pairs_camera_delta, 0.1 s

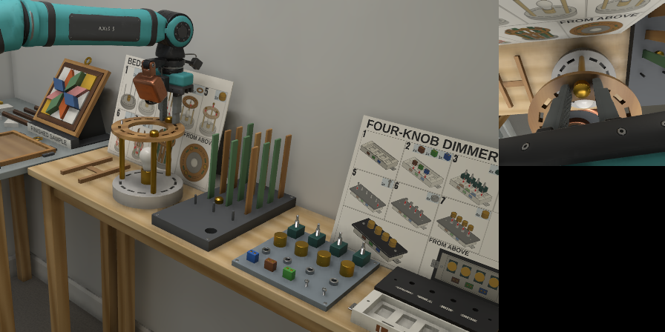R -205 -125 1444, -7 93 36, 86 24 -45, 30. Camera 619, 7 -93 -36

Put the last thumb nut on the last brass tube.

position x=+0 y=+0 z=+0 rotation rx=+0.4 ry=-5.1 rz=-1.9 grip=+6
